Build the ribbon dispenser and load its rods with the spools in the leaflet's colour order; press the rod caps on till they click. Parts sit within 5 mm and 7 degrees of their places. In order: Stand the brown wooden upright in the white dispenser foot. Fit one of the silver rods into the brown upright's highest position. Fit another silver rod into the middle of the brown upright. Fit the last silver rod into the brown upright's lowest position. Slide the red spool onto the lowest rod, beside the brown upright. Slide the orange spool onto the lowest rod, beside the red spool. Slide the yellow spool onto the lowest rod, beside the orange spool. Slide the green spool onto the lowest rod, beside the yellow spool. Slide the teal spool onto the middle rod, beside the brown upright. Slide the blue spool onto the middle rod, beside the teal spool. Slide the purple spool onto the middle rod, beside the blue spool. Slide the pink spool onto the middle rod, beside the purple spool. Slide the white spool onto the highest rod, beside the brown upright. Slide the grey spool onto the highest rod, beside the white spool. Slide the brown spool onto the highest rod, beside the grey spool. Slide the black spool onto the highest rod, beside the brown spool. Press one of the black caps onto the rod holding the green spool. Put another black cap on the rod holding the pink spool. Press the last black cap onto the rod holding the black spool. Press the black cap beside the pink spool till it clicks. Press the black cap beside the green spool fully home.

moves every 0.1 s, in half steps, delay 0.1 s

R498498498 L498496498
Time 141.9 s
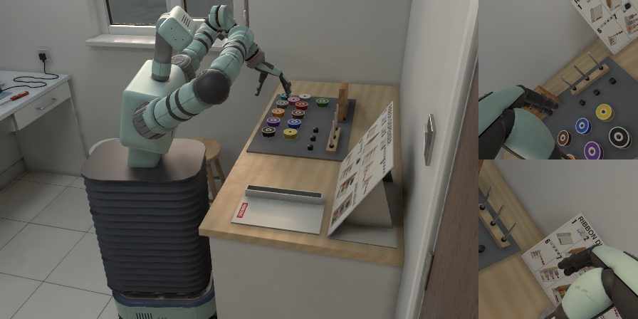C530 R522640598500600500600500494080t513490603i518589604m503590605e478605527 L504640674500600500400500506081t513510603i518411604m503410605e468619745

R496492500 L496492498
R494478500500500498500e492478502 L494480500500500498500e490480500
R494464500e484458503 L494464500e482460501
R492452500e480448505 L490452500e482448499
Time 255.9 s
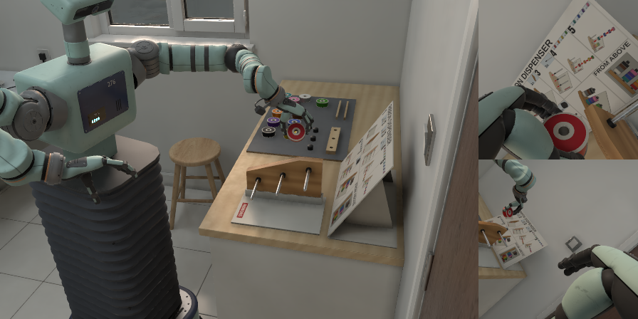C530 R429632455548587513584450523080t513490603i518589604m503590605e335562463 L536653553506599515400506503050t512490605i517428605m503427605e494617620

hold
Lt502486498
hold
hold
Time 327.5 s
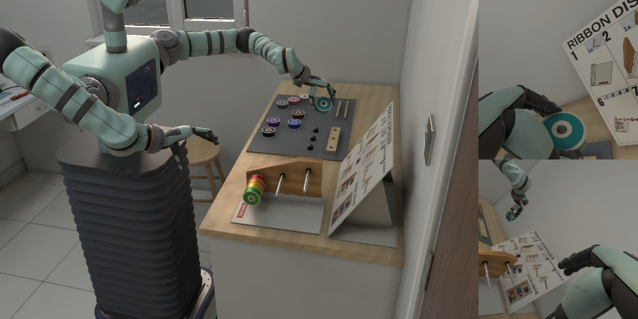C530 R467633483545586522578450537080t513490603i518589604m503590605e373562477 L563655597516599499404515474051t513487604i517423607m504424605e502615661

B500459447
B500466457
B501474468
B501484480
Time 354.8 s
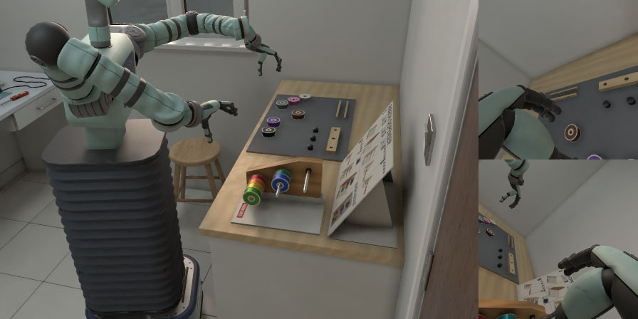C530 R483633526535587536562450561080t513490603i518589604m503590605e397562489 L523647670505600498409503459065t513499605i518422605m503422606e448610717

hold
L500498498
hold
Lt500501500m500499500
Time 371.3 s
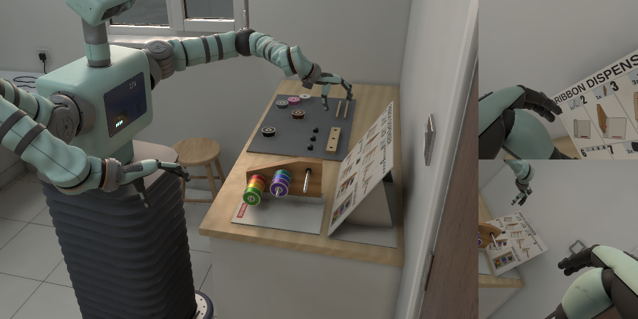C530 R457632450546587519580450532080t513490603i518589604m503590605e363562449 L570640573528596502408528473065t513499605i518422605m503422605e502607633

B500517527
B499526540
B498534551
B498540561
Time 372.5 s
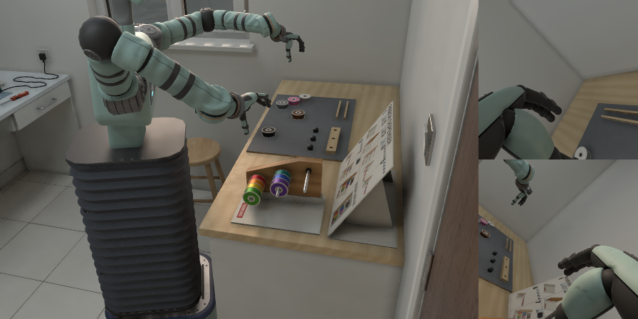C530 R508632539532587538555450567080t513490603i518589604m503590605e425562490 L549640701524596515432527432065t513499605i518422605m503422605e463607717

B499513520
hold
hold
hold
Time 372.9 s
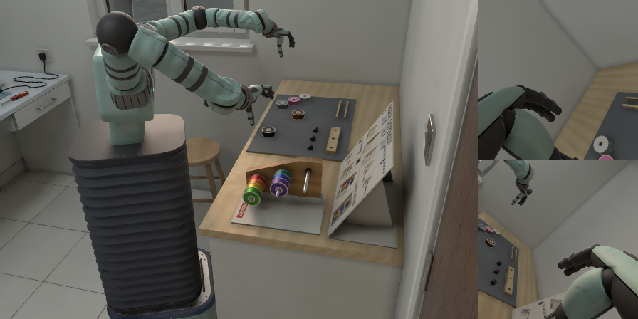C530 R510632548530587540552450569080t513490603i518589604m503590605e432562498 L543640712523596516435528429065t513499605i518422605m503422605e454607727

hold
hold
hold
hold
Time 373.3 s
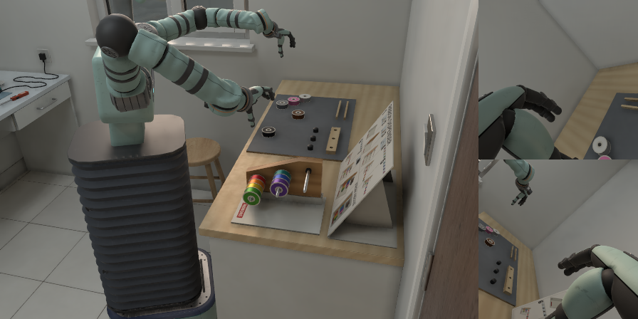C530 R511632548530587540552450569080t513490603i518589604m503590605e432562498 L544640712523596517435528429065t513499605i518422605m503422605e454607727

hold
hold
L500524514494494494500t500504500i500496500m500496500
L501552534486488488500t500510499i500493500m500490500
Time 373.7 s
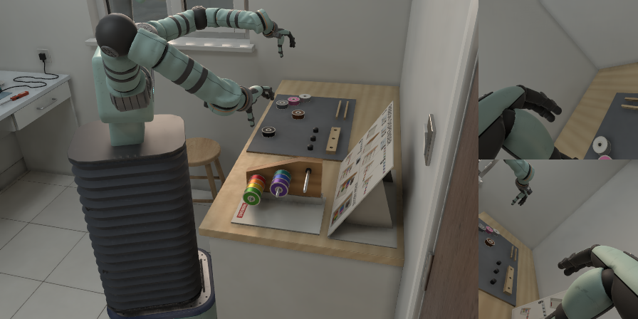C530 R510632548530587540552450569080t513490603i518589604m503590605e431562498 L544641712523596516436528428065t513499605i518422605m503422605e454607727

L500568548481484481500t500510499m500490500
L500578552479480479500i500494499
L500580552479480479500
L500580550479480479500
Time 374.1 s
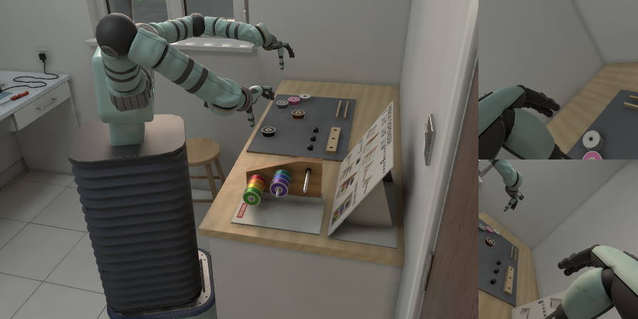C530 R510632548530587540552450569080t513490603i518589604m503590605e431562498 L545657722535594506450524417081t513510604i518413605m503412606e450615730

L498580548479480479500e486540506
L500578548479480479500e488538502
L500578550479480477500e490544498
L500580550479480477500
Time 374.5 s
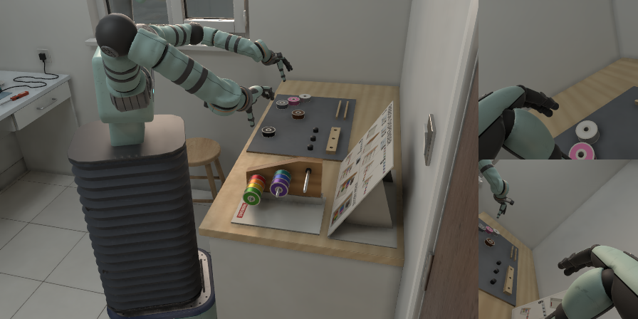C530 R511632548530587540552450569080t513490603i518589604m503590605e431562498 L546675733548587497467516407081t513510603i518412604m503411605e447624732

L500582550479480479500
L500580548479480479500
L501568540483484481500
L499552530488486486500
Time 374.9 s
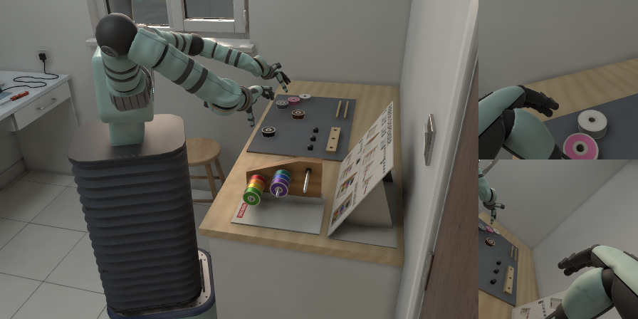C530 R511632548530587540552450569080t513490603i518589604m503590605e432562498 L547693743562578492482504402081t513510603i518412604m503411605e445635729

L499526516492492492500
L498506506
hold
hold
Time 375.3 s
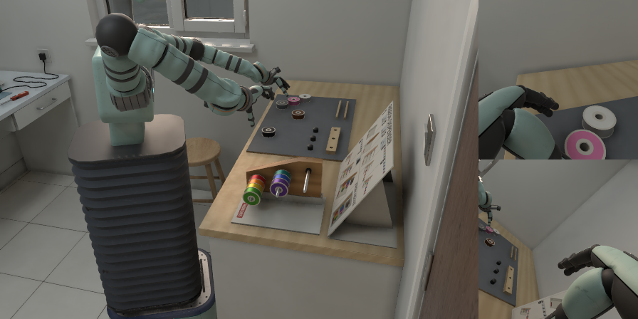C530 R511632548530587540552450569080t513490603i518589604m503590605e431562498 L547699747566574491487500401081t513510603i518412604m503411605e446640727

hold
hold
L500496498
hold
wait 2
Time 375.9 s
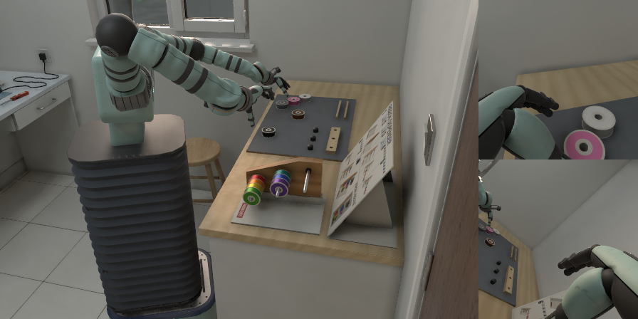C530 R511632548530587540552450569080t513490603i518589604m503590605e432562498 L548699746566574491487500401081t513510603i518412604m503411605e446640727

L508510498t500496501i500508501m500504500
L516526499
L520532499502498500500t500493501i500507501m500504500
L520532497t500494500i500505500m500505500
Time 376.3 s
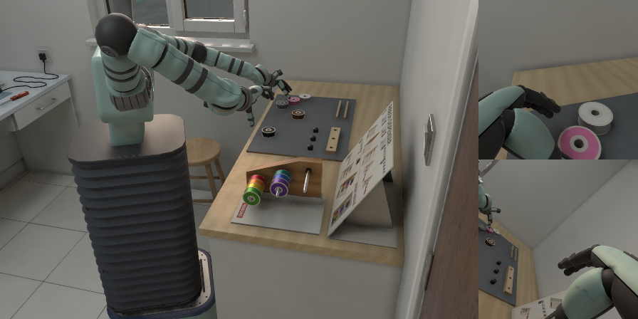C530 R510632548530587540552450569080t513490603i518589604m503590605e432562498 L550703746566575491487500401077t513506604i518419605m503415605e449642724

L520530497i500505500
L516526499t499496500i500504500m500505500
L508514498t499495500i500505500m500505500
Lt500495500i500505500m500505500
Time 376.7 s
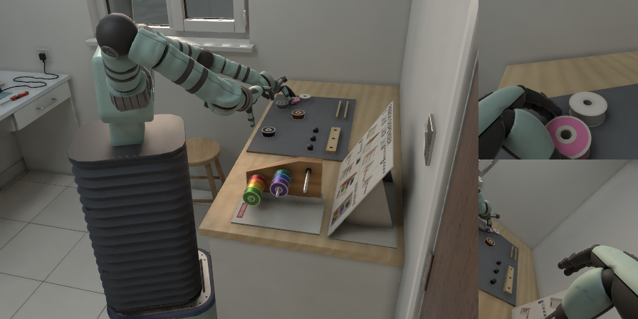C530 R511632548530587540552450569080t513490603i518589604m503590605e431562498 L554710746566575492487500401067t513501604i518424605m503419605e456647714

Lt500495500i500505500m500505500
Lt500495500i500505500m500505500
Lt500495500i500505500m500505500
Lt500499500i500501500m500505500
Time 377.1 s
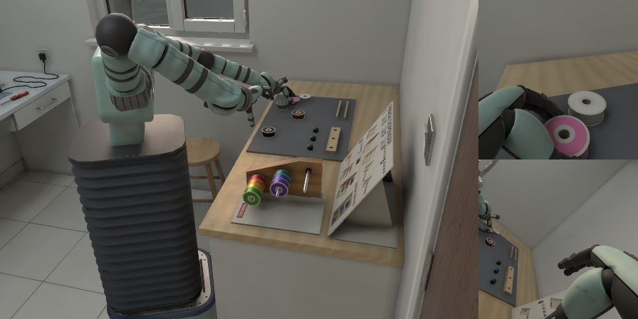C530 R510632548530587540552450569080t513490603i518589604m503590605e431562498 L555710746566575492488501401054t513495604i518430605m503426605e457647713

Lt500501500m500505500
Li500499500m500505500
Lt500495500i500502500m500500499
L498492500t500488500i500506500m500501500
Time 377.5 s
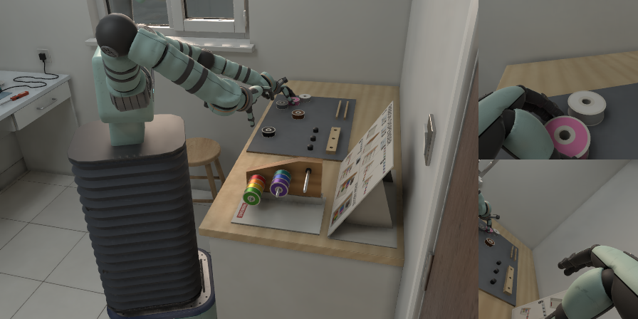C530 R511632548530587540552450569080t513490603i518589604m503590605e431562498 L555710746566575492488501401053t513496604i518430605m503431606e457647713

L496470498t501483499i500509499m500502499e495482520
L496446494502500502500m500505499e487468538
L495430480506506506500i499510499m500506499e483462541
L493422464512512512500m500506499e483460539
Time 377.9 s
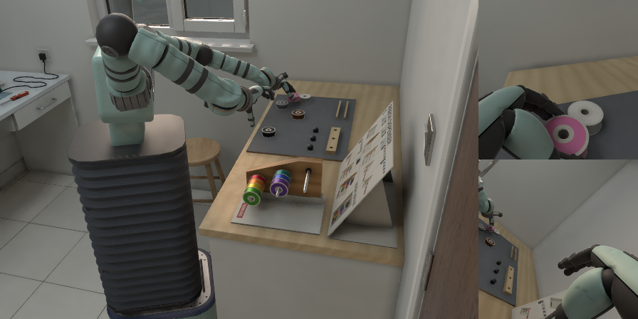C530 R511632548530587540552450569080t513490603i518589604m503590605e431562498 L555705745566575493488501401050t513492605i518431605m503429605e455644718

L492416450517516517500t501486499e489454532
L490416438519520521500
L492414436521520523500
L492416436521520523500
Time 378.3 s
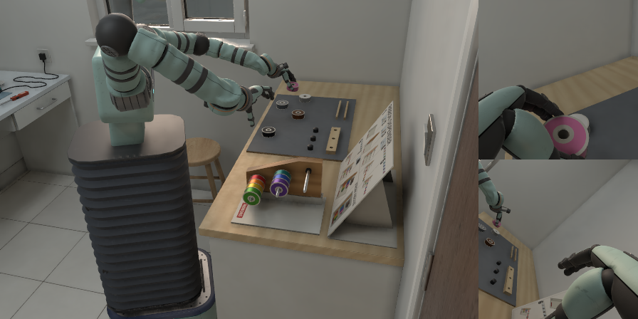C530 R510632548530587540552450569080t513490603i518589604m503590605e431562498 L553688735556583495476511404050t513493605i518431605m503430605e452634725

L492416436521520523500
L490416436521520523500e520456495
L490414436521520525500e522452491
L490416436521522525500e527456485
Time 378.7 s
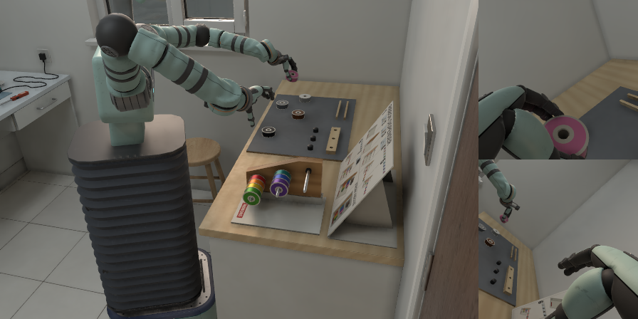C530 R511632548530587540552450569080t513490603i518589604m503590605e431562498 L551668720539592504458522412050t513493605i517431605m503430605e454625726

L492416436521522523500e527458481
L492414434521520523500e531458475
L490416434521520523500e531458471
L490418436521520523500
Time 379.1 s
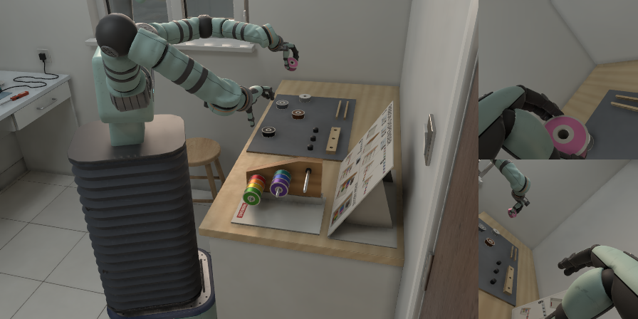C530 R511633548530587540552450569080t513490603i518589604m503590605e431562498 L548651706524596515441527424050t513493605i518431605m503430605e459615723

L492426444519516519500
L491444456516512515500
L495466478508508508500
L498488494
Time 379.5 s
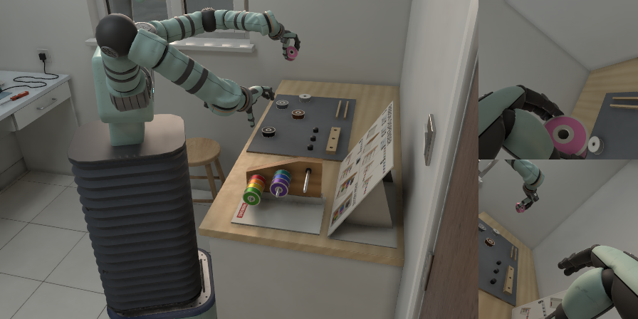C530 R511632548530587540552450569080t513490603i518589604m503590605e432562498 L547638696515596525430528434050t513493605i518431605m503430605e465607716

hold
hold
hold
L496496500
B500498497
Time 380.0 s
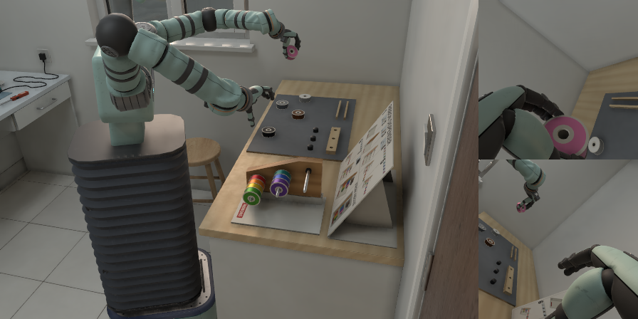C530 R511632548530587540552450569080t513490603i518589604m503590605e431562498 L547637695514596525428527436050t513493605i518431605m503430605e465607716

B498491487
B496481473
B494471460
Lt500486499i500510499 B493463449
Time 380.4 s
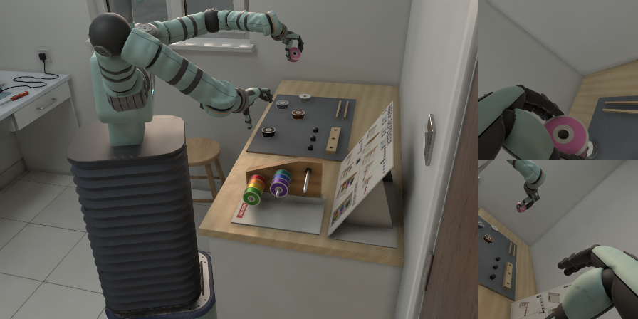C530 R508632541532587538555450567080t513490603i518589604m503590605e426562493 L550637686515596524426526438050t513493605i518431605m503430605e470607709

B491456439
B489451432
B488449429
B488449429
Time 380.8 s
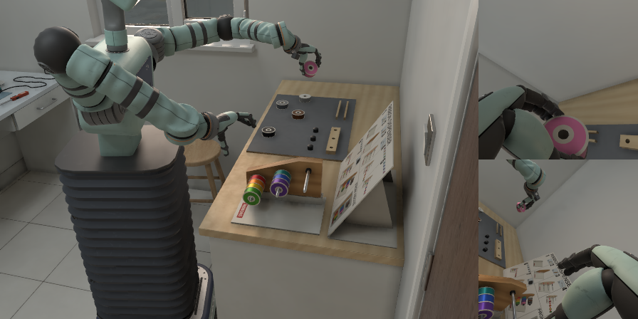C530 R495633507537587534565450558080t513490603i518589604m503590605e403562471 L559637644518596522417527451050t512493605i518431605m503430605e485606676

B489451431
B490454436
B491460444
B493468454
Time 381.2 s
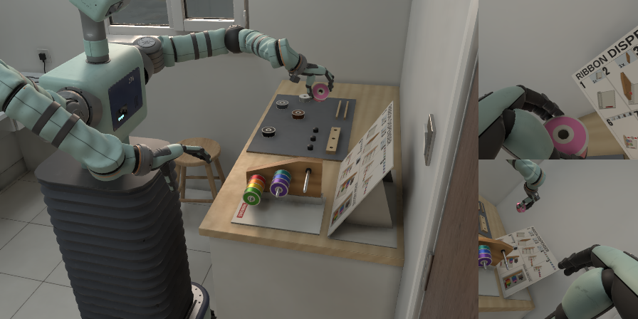C530 R464633463544586524576450541080t513490603i518589604m503590605e371562452 L559636581523596517408527472050t512493605i518431605m503430605e494606635

B496477467
B498486481
hold
hold
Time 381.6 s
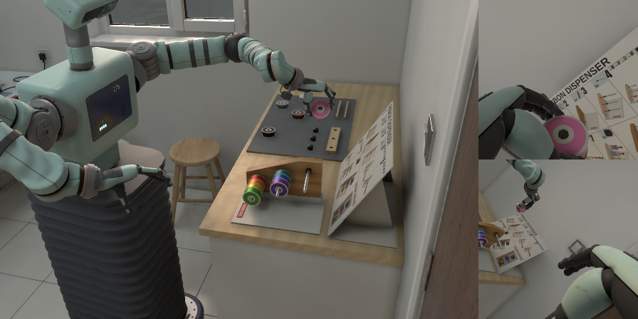C530 R447633446547586519580450532080t513490603i518589604m503590605e354562445 L554636553525596515406527482050t512493605i518431605m503430605e495607614

hold
hold
hold
hold
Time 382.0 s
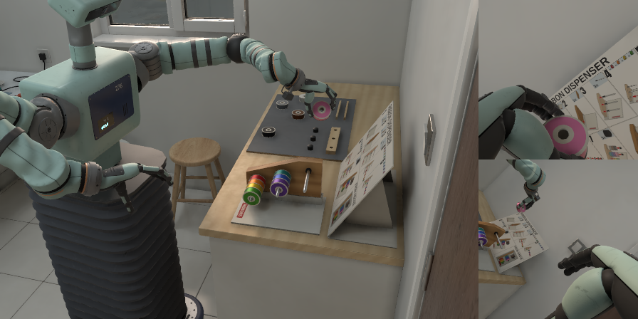C530 R448632447546587519580450532080t513490603i518589604m503590605e354562444 L555637554524596514405527482050t512493605i518431605m503430605e496607614

hold
hold
hold
L482516485510504502500
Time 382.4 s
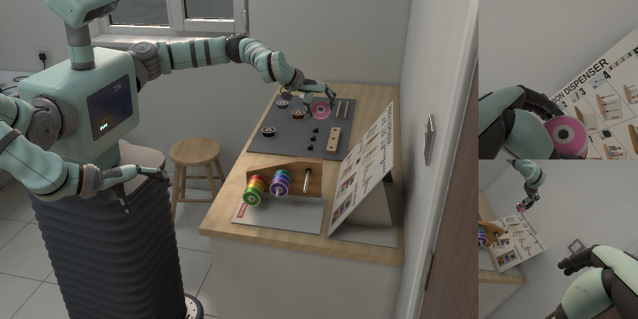C530 R447632446546586519580450532080t513490603i518589604m503590605e354562444 L554637553525596514406527482050t512493605i518431605m503430605e496607614

L463536465520508503500
L452548452526510505500
L446554446530510505500
L444558444532512505500
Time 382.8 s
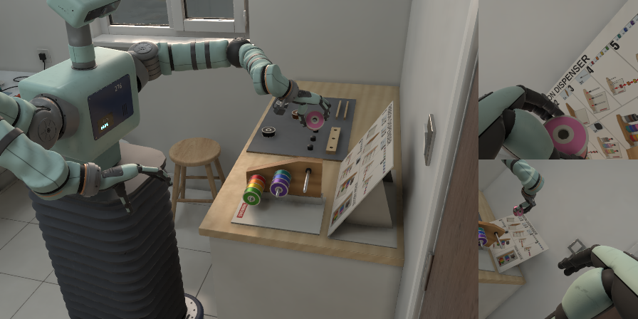C530 R448632446546587519580450532080t513490603i518589604m503590605e354562444 L548644547523594525404527490050t512493605i518431605m503430605e496609607

L444558446532512507500
L446558446532512507500
L446558446532512505500
L444558448532512505500
